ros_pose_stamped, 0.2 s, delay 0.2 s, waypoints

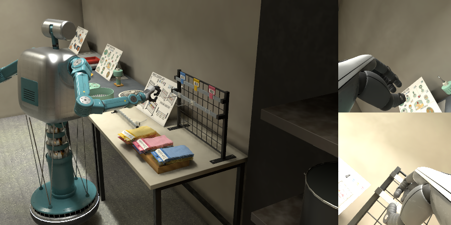R 378 -564 263, 81 -14 -57, 56 -10 82, 6, tips 18 32 107, 18 62 108, 6 43 74. L 448 476 331, 82 0 -58, -58 1 -82, 13, tips 15 -33 124, 22 -61 126, 4 -61 125. Base. Camera -1244 -1942 1005, 73 58 -37, 62 -78 0
right_pose: {position: {x: 0.3784, y: -0.5642, z: 0.2629}, orientation: {x: 0.679, y: 0.570, z: 0.299, w: 0.354}}
right_gripper: {position: 0.0057}
right_thumb: {thumb_x: 0.0175, thumb_y: 0.0319, thumb_z: 0.1065}
right_index: {index_x: 0.0181, index_y: 0.0617, index_z: 0.1076}
right_middle: {middle_x: 0.0061, middle_y: 0.0435, middle_z: 0.0739}
left_pose: {position: {x: 0.4481, y: 0.4765, z: 0.3308}, orientation: {x: -0.625, y: 0.630, z: -0.326, w: 0.325}}
left_gripper: {position: 0.0133}
left_thumb: {thumb_x: 0.0151, thumb_y: -0.0327, thumb_z: 0.1242}
left_index: {index_x: 0.0215, index_y: -0.0614, index_z: 0.1255}
left_middle: {middle_x: 0.0038, middle_y: -0.0606, middle_z: 0.1253}
base: {forward: 0.0000, left: 0.0000, turn_left: 0.000}

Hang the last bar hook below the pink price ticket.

right_pose: {position: {x: 0.3781, y: -0.5651, z: 0.2628}, orientation: {x: 0.682, y: 0.568, z: 0.299, w: 0.352}}
right_gripper: {position: 0.0064}
right_thumb: {thumb_x: 0.0176, thumb_y: 0.0311, thumb_z: 0.1070}
right_index: {index_x: 0.0181, index_y: 0.0623, index_z: 0.1084}
right_middle: {middle_x: 0.0063, middle_y: 0.0435, middle_z: 0.0742}
left_pose: {position: {x: 0.4488, y: 0.4754, z: 0.3311}, orientation: {x: -0.626, y: 0.630, z: -0.324, w: 0.325}}
left_gripper: {position: 0.0144}
left_thumb: {thumb_x: 0.0151, thumb_y: -0.0334, thumb_z: 0.1242}
left_index: {index_x: 0.0213, index_y: -0.0620, index_z: 0.1257}
left_middle: {middle_x: 0.0039, middle_y: -0.0601, middle_z: 0.1256}
base: {forward: -0.0047, left: -0.0216, turn_left: -0.224}
